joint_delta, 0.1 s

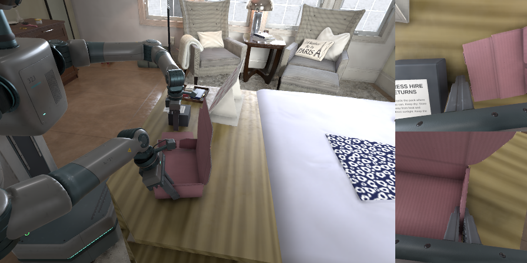R joints 87 56 -98 120 61 -70 66, 615 -276 21, 43 3 -90, 7 -100 0, 8. L joints 87 30 -93 101 87 -87 70, 593 128 14, 0 0 -100, 0 -100 0, 0. Torso joints 447. Base. Camera 657 -763 641, 4 81 -59, 100 -2 4

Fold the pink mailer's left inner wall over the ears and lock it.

R500497498495504498498492 L497489500493498501505500 B500500500
